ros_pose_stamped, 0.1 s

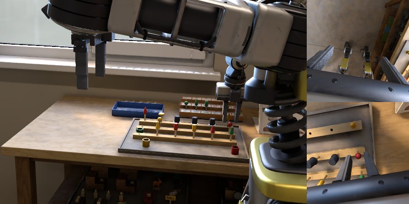R 80 -459 79, 1 -10 -100, -99 -12 0, 28. L 399 64 314, 0 0 -100, 0 -100 0, 110. Base. Camera 148 847 502, 14 -95 -28, -99 -16 4
right_pose: {position: {x: 0.0805, y: -0.4588, z: 0.0787}, orientation: {x: 0.748, y: -0.662, z: 0.037, w: 0.033}}
right_gripper: {position: 0.0285}
left_pose: {position: {x: 0.3985, y: 0.0643, z: 0.3139}, orientation: {x: 1.000, y: 0.000, z: 0.000, w: 0.000}}
left_gripper: {position: 0.1100}
base: {forward: 0.0000, left: 0.0000, turn_left: 0.000}

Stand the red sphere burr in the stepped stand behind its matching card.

right_pose: {position: {x: 0.0805, y: -0.4588, z: 0.0667}, orientation: {x: 0.748, y: -0.662, z: 0.037, w: 0.033}}
left_pose: {position: {x: 0.3986, y: 0.0642, z: 0.3139}, orientation: {x: 1.000, y: 0.000, z: 0.000, w: 0.000}}
base: {forward: 0.0002, left: 0.0000, turn_left: 0.000}
